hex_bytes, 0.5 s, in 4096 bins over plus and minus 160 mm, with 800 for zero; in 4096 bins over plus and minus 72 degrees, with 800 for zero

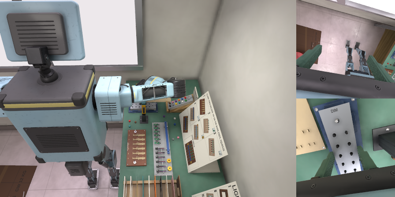R -33 1107 849, 1 100 2, 2 2 -100, 55. L -694 671 970, 0 100 0, 100 0 3, 110. Base. Camera 1146, 0 77 64, 100 0 0

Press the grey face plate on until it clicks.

7FD8017FA8008008005DB800800800800800800000800800800
